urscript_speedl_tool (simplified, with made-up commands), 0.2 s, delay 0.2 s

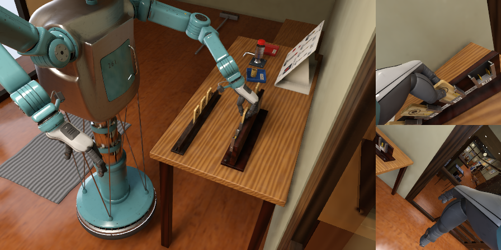R -255 663 591, 0 100 0, 92 0 -40, 96, tips 15 -12 123, 21 106 124, 4 106 125. L 278 827 1033, 1 100 -1, -94 1 33, 4, tips 14 -34 124, 20 -53 126, 9 -54 125. Base. Camera 1810, 3 65 76, 100 -4 0

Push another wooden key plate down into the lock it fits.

right: speedl(in_tool([0.000, 0.000, 0.000, 0.00, 0.00, 0.00]), a=5)
right: rq_move(0)
right: set_thumb([0.000, 0.000, 0.000])
right: set_index([0.000, 0.000, 0.000])
right: set_middle([0.000, 0.000, 0.000])
left: speedl(in_tool([-0.012, 0.031, -0.113, 0.00, -0.01, 0.49]), a=5)
left: rq_move(216)
left: set_thumb([0.000, 0.022, 0.001])
left: set_index([0.000, -0.045, 0.006])
left: set_middle([0.000, -0.026, 0.000])
set_base([0.000, 0.000, 0.00])
